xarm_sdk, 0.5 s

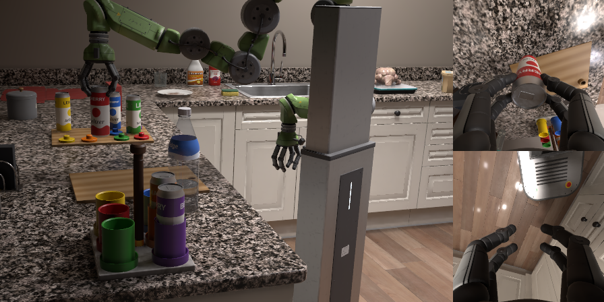R 247 -200 809, 0 0 -100, 12 99 0, 40, tips 18 -28 147, 18 28 146, -18 28 146, -18 -28 146. L 393 582 1168, -9 8 -99, -70 -71 1, 35, tips 19 25 146, 18 -26 146, -18 -28 146, -18 30 146. Base. Camera -1103 1591 1471, 66 -70 -26, -72 -69 3
right.set_servo_cartesian([246.5, -199.6, 808.7, -179.8, 0.2, 173.0])
right.set_gripper_position(268)
right.move_thumb(18.4, -27.6, 146.6)
right.move_index(18.4, 28.1, 146.2)
right.move_middle(-18.4, 28.1, 146.2)
right.move_ring(-18.4, -28.1, 146.2)
left.set_servo_cartesian([393.4, 582.2, 1168.3, 179.5, 6.6, -44.8])
left.set_gripper_position(233)
left.move_thumb(18.8, 24.8, 145.7)
left.move_index(18.4, -25.7, 145.7)
left.move_middle(-18.4, -28.3, 146.0)
left.move_ring(-18.4, 29.5, 146.4)
base.move(0.0, 0.0, 0.0)

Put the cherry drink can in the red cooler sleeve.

right.set_servo_cartesian([245.8, -199.4, 809.0, -179.8, 0.2, 173.0])
right.set_gripper_position(271)
right.move_thumb(18.4, -27.8, 146.7)
right.move_index(18.4, 28.4, 146.3)
right.move_middle(-18.4, 28.4, 146.3)
right.move_ring(-18.4, -28.4, 146.3)
left.set_servo_cartesian([392.4, 582.4, 1169.8, 179.5, 6.6, -44.8])
left.set_gripper_position(134)
left.move_thumb(17.9, 9.3, 140.7)
left.move_index(20.4, -0.7, 136.7)
left.move_middle(-16.4, -0.3, 136.0)
left.move_ring(-16.4, -0.5, 135.4)
base.move(-138.3, 62.7, -0.3)
